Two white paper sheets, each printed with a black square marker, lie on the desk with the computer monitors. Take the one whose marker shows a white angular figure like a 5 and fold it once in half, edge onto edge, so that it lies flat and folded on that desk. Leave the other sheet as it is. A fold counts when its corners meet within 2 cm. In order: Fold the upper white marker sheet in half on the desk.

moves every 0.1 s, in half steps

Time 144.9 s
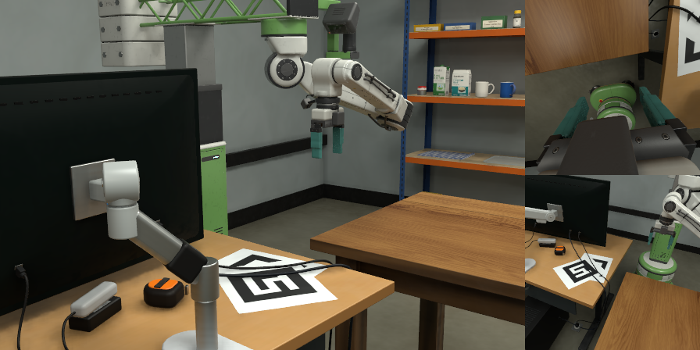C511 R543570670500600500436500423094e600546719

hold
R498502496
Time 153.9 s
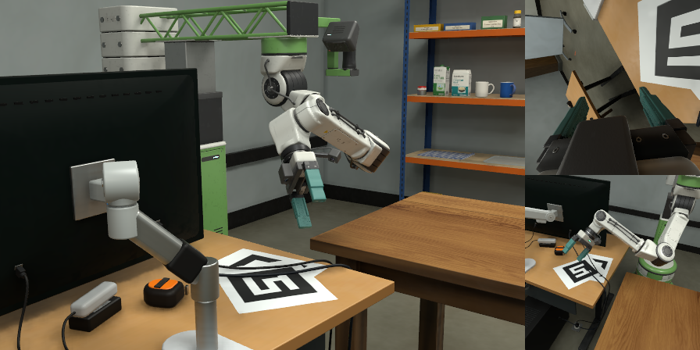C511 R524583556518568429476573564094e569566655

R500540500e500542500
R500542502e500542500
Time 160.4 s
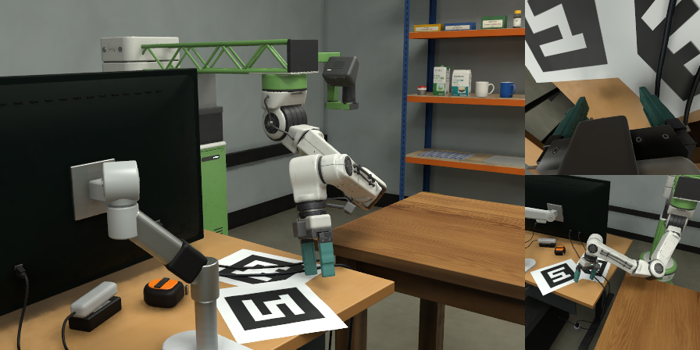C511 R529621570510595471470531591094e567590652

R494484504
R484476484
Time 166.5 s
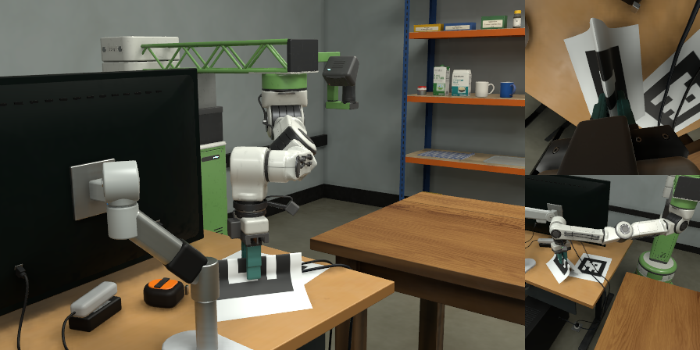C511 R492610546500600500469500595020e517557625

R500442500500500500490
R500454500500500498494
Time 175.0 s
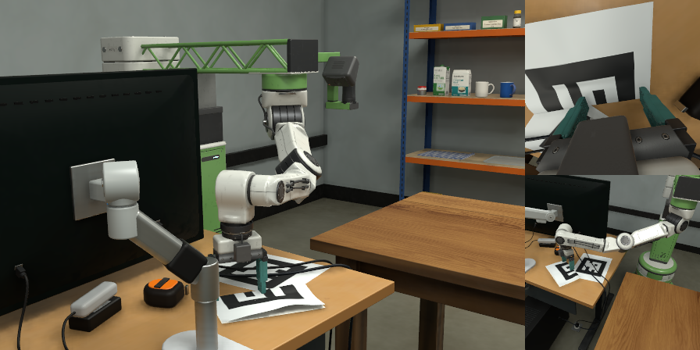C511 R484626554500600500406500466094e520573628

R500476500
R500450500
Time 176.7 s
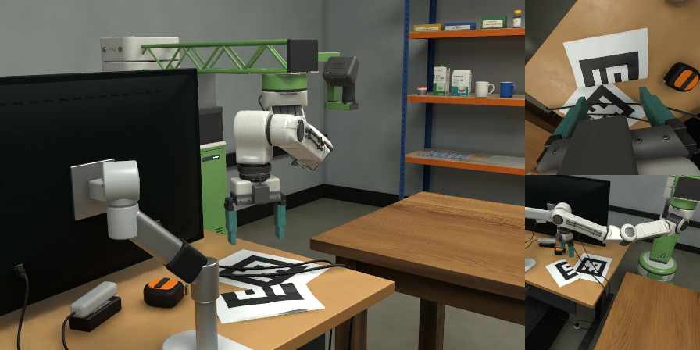C511 R494595553500600500406500466094e527557626

done
